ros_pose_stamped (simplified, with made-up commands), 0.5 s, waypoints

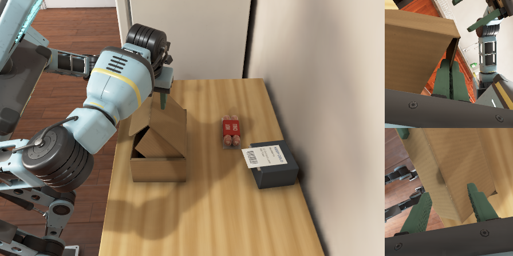R 528 -40 1043, -3 25 -97, 98 -20 -8, 54. L 493 89 980, -2 -100 0, -66 2 75, 2. Base. Camera 602 -808 1623, 4 75 -66, 100 -4 0
right_pose: {position: {x: 0.5284, y: -0.0404, z: 1.0431}, orientation: {x: -0.771, y: -0.624, z: -0.068, w: 0.109}}
right_gripper: {position: 0.0545}
left_pose: {position: {x: 0.4927, y: 0.0889, z: 0.9799}, orientation: {x: 0.658, y: -0.258, z: 0.243, w: 0.665}}
left_gripper: {position: 0.0018}
base: {forward: 0.0000, left: 0.0000, turn_left: 0.000}

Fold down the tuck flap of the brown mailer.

right_pose: {position: {x: 0.5301, y: 0.0141, z: 0.9997}, orientation: {x: -0.716, y: -0.691, z: -0.039, w: 0.089}}
left_pose: {position: {x: 0.4985, y: 0.0883, z: 0.9715}, orientation: {x: 0.633, y: -0.318, z: 0.298, w: 0.640}}
left_gripper: {position: 0.0002}
base: {forward: 0.0002, left: 0.0001, turn_left: 0.000}
